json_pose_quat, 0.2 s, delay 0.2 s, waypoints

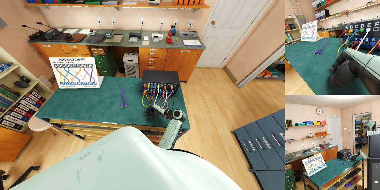R 283 344 886, -68 20 -71, 29 96 0, 8, tips 19 36 149, 21 74 150, 8 52 90, -13 48 80. Base. Head 59 52. Camera 69 64 1606, 32 53 -79, 86 -51 0
{"arm": {"position": [0.283, 0.344, 0.886], "rotation": [0.379, -0.134, -0.914, -0.056], "gripper": 0.008, "thumb": [0.019, 0.036, 0.149], "index": [0.021, 0.074, 0.150], "middle": [0.008, 0.052, 0.090], "ring": [-0.013, 0.048, 0.080]}, "base": [0.000, 0.000, 0.000], "head": [1.030, 0.907]}

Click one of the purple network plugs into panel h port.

{"arm": {"position": [0.281, 0.339, 0.885], "rotation": [0.378, -0.133, -0.914, -0.056], "gripper": 0.009, "thumb": [0.019, 0.037, 0.149], "index": [0.021, 0.076, 0.151], "middle": [0.008, 0.052, 0.089], "ring": [-0.013, 0.048, 0.079]}, "head": [1.017, 0.907]}
